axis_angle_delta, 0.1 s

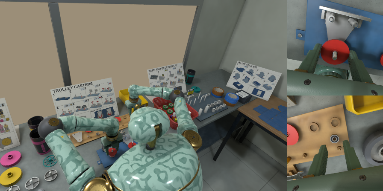R 618 -222 72, 1 0 -100, -1 -100 0, 31. L 396 47 60, -2 0 -100, -1 -100 0, 53. Base. Camera -184 315 926, 64 -50 -58, -55 -83 10

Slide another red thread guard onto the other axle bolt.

right position: 0.0 0.0 0.0
left position: 0.0 0.1 -0.5; rotation: -0.47 -0.81 -0.35 0.1; gripper: 4.3
base: 0.0 0.0 0.0
